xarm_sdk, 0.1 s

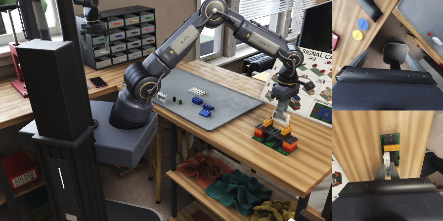R 218 -700 131, 0 0 -100, -82 57 0, 14. L 433 186 269, 0 0 -100, 0 -100 0, 110. Base. Camera -863 -585 700, 84 27 -48, 29 -96 -3
right.set_servo_cartesian([218.0, -700.4, 131.0, 179.8, 0.1, -124.4])
right.set_gripper_position(111)
left.set_servo_cartesian([433.3, 185.5, 268.6, -179.9, 0.1, 0.0])
left.set_gripper_position(850)
base.move(0.0, 0.0, 0.0)

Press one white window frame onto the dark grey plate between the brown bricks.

right.set_servo_cartesian([217.9, -701.1, 129.8, 180.3, -0.2, -124.4])
right.set_gripper_position(0)
left.set_servo_cartesian([433.3, 185.5, 268.7, -180.0, 0.1, 0.0])
